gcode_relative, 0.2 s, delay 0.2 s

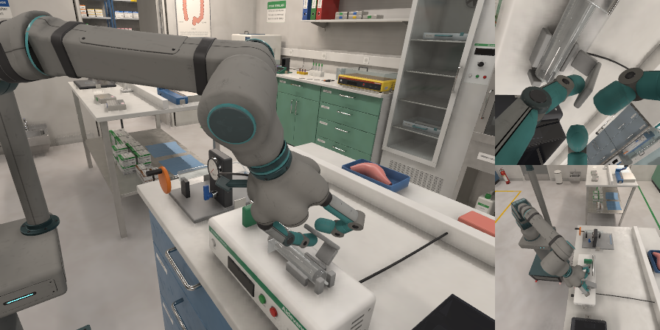R 526 591 1080, 0 52 -86, 0 86 52, 19, tips 0 -1 180, 25 14 132, -25 14 132. Camera 816 261 1400, -75 51 -41, 56 83 2

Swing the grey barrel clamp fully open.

G91 G1 X-0.3 Y20.8 Z2.6 A1.7 B-0.3 C0.0 S19.1
M100 (thumb) 0.0 1.1 -1.0
